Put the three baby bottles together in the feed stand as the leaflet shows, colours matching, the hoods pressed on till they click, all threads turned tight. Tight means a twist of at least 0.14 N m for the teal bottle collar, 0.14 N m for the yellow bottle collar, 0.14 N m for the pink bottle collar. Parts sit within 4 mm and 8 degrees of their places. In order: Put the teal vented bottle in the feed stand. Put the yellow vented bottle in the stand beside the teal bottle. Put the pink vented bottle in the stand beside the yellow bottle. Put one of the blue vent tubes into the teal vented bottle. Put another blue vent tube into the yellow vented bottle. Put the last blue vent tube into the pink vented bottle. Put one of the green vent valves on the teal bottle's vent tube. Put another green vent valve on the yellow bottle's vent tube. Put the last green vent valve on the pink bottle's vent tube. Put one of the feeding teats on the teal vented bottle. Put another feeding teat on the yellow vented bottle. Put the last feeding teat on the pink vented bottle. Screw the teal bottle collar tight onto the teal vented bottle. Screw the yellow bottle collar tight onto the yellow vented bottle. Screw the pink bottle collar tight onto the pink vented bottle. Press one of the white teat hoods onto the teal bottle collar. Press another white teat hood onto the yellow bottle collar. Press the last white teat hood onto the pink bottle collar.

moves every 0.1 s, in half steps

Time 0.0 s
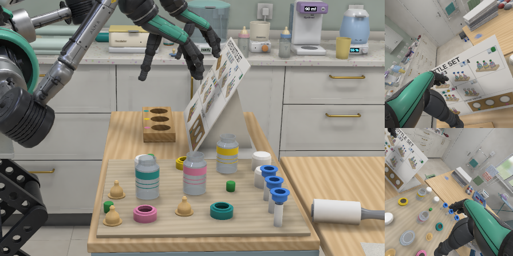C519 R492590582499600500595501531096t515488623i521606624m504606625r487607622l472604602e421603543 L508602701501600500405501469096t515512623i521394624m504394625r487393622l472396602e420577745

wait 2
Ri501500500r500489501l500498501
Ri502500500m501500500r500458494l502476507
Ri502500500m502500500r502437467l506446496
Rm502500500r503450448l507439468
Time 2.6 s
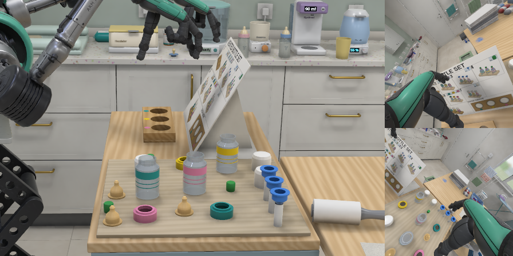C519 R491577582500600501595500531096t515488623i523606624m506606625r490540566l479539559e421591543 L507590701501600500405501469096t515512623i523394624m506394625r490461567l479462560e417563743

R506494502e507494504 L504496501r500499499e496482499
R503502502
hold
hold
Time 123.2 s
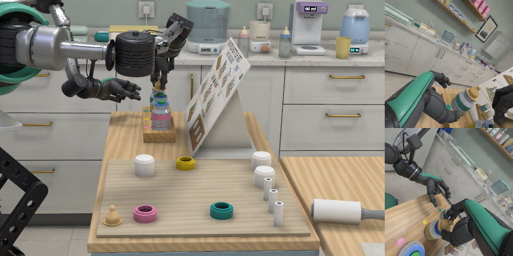C519 R480632722500600500456500590023t516526624i524564625m506564625r490542556l478542551e469587622 L461644742593536508509501400066t515494624i524413626m506413625r490460566l478461560e389570760

hold
hold
R500500500
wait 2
R500508500
R500516500
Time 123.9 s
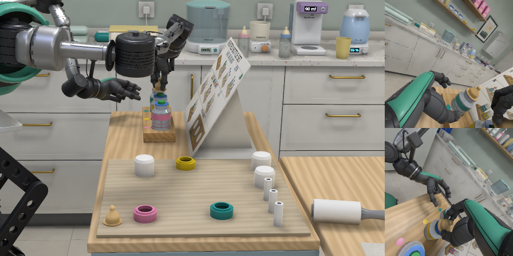C519 R480633722500600500456500590023t516526624i524564625m506564625r490542556l478542551e469587622 L461644742593536508509501400066t515494624i524413626m506413625r490460566l478461560e389570760

R500520500
R500518500
R500514500
R500510500t500511497m500497499r500501499
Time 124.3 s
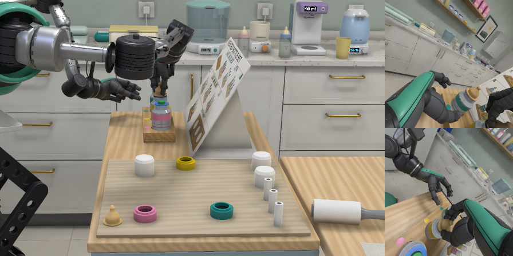C519 R480636722500600500456500590023t516526624i524564625m506564625r490542556l478542551e469589622 L461644742593536508509501400066t515494624i524413626m506413625r490460566l478461560e389570760

hold
hold
hold
hold
R500498500t501505499i499497499m500498499
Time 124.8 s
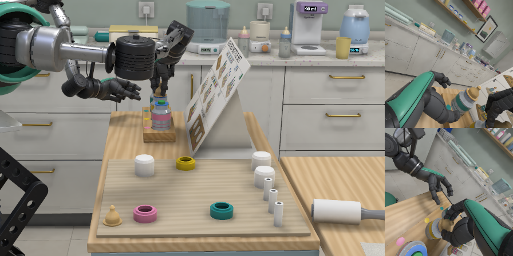C519 R480637722500600500456500590023t515527624i524564625m506565625r490543556l478542551e469589622 L461644742593536508509501400066t515494624i524413626m506413625r490460566l478461560e389570760

Rt501500500i500499500m500499500
Rt500499500i500501500m500501500
R500498500t500499500i500502500m500502500
Rt500498500i500503500m500503500
